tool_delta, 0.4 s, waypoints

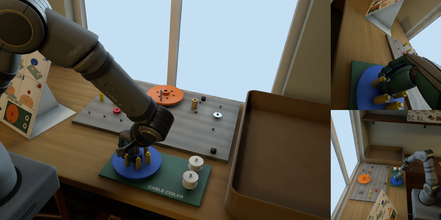R -80 550 573, -6 100 1, -50 -4 87, 7, tips 12 29 105, 21 49 106, 6 48 106. Base. Camera 613, 2 56 83, 100 -4 0

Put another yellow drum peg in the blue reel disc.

R500500500500500500499t500500500i500500500m500501500
